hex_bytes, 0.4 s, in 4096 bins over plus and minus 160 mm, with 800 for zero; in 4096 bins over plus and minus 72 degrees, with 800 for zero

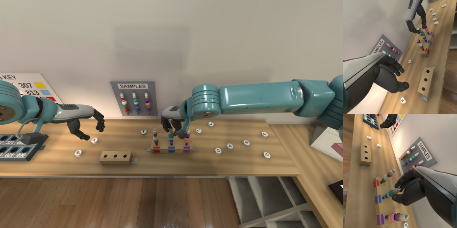R 3 406 315, 1 100 0, -70 1 72, 17, tips 14 31 124, 24 63 125, 7 62 125. L -264 361 275, 0 100 0, -58 0 -82, 30, tips 15 -24 125, 24 -69 125, 6 -69 125. Base. Head 0 45. Camera 548, 0 71 71, 100 0 0

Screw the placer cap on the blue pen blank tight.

7ED8048058027F545ACE68077F380080080080080080C800800800800800800800AEB800800800800800800800800800800800800800800
